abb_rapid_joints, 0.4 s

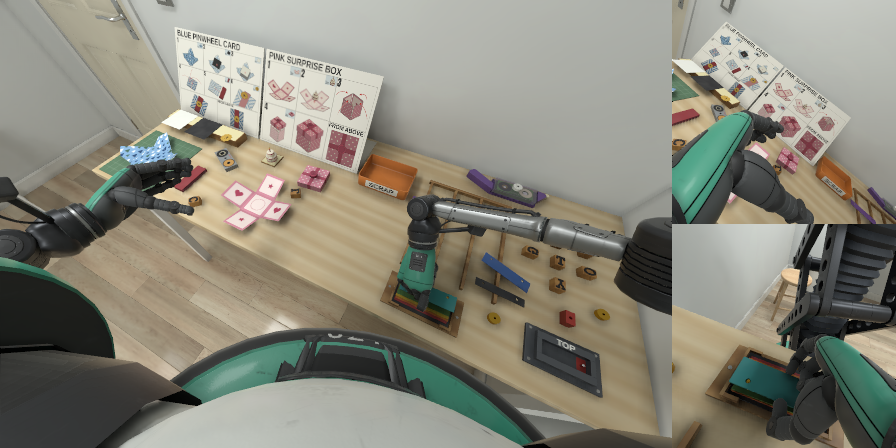R joints 61 36 -98 86 96 -94 -101, 283 -193 34, -13 -38 -92, -94 35 -1, 20, tips 16 23 107, 17 71 108, 6 44 66, -10 42 59, -22 41 54. L joints -32 14 43 130 91 -57 21, 349 321 285, 43 -84 -34, -90 -44 -4, 96, tips 15 12 123, 21 -106 124, 4 -106 125, -13 -107 122, -28 -104 102. Torso joints 372. Base. Camera 81 8 617, 55 7 -84, 12 -99 0
T_ROB_R: MoveAbsJ [61.2,36.3,-98.2,85.8,96.4,-93.7,-100.8], vmax, fine, tool0;
T_ROB_R: g_MoveTo 19.8;
T_ROB_R: Set_thumb [16.3,22.7,106.6];
T_ROB_R: Set_index [16.7,71.0,107.9];
T_ROB_R: Set_middle [6.4,44.1,65.8];
T_ROB_R: Set_ring [-10.3,41.6,59.1];
T_ROB_R: Set_little [-22.0,40.8,53.6];
T_ROB_L: MoveAbsJ [-31.9,13.6,43.0,130.4,90.7,-56.7,20.8], vmax, fine, tool0;
T_ROB_L: g_MoveTo 96.0;
T_ROB_L: Set_thumb [15.0,12.0,123.1];
T_ROB_L: Set_index [21.1,-105.6,124.2];
T_ROB_L: Set_middle [4.0,-106.2,125.3];
T_ROB_L: Set_ring [-12.6,-106.9,121.5];
T_ROB_L: Set_little [-28.1,-104.4,102.2];
Set_torso [371.7];
Set_base [0.0,0.0,0.0];

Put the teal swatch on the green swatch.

T_ROB_R: MoveAbsJ [59.7,35.8,-98.3,84.1,95.0,-91.5,-102.3], vmax, fine, tool0;
T_ROB_R: g_MoveTo 5.4;
T_ROB_R: Set_thumb [16.3,26.2,105.7];
T_ROB_R: Set_index [16.8,67.4,106.8];
T_ROB_R: Set_middle [6.4,44.1,65.9];
T_ROB_R: Set_ring [-10.5,41.5,59.1];
T_ROB_R: Set_little [-21.3,40.7,53.3];
